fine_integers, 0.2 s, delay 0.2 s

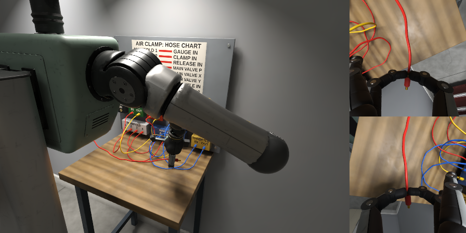R 332 -209 128, 23 24 -94, 87 39 31, 0, tips 0 -11 127, 23 86 142, 0 7 130, -23 79 145. L 351 264 131, 16 -12 -98, -79 58 -20, 1, tips 0 11 129, 23 -95 135, 0 -7 131, -23 -98 134. Base. Camera -295 -495 604, 85 37 -37, 41 -91 3
33230,-20927,12839,16252,25622,5061,0,0,-1075,12703,2303,8642,14171,0,670,12959,-2303,7886,14464,35140,26362,13124,-13636,27126,-2713,55,0,1082,12928,2303,-9491,13504,0,-743,13116,-2303,-9759,13350,0,0,0

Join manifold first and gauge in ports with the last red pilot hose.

34135,-20331,13983,15389,26026,5576,0,0,800,11326,2303,8875,14013,0,-2299,10346,-2303,7913,14463,36336,26506,13804,-12630,27496,-2923,0,0,680,12702,2303,-9586,13503,0,-126,12783,-2303,-9465,13537,0,-3,-1
